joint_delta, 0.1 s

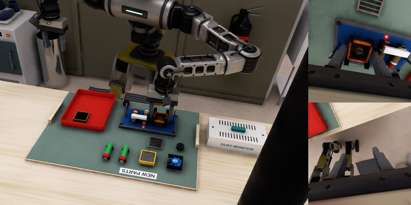R joints 129 66 -117 130 108 -88 50, 325 -246 1024, 0 0 -100, 17 -98 0, 60. L joints 79 64 -87 120 82 -87 72, 372 252 898, 0 0 -100, 27 -96 0, 58. Torso joints 401. Camera 1172 513 1614, -74 -27 -62, -40 91 8

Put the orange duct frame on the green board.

L500500500500500500500488
